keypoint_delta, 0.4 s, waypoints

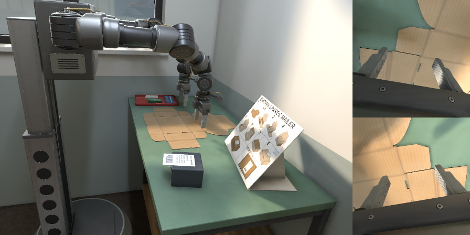R 149 480 1123, -2 100 6, 26 6 -96, 84. L 72 481 1406, 1 100 -6, 26 -6 -96, 84. Base. Camera 1407, 2 38 92, 100 -6 0

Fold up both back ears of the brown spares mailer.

R500522500500500500500500500 L499522500502500500502500500 B500500500
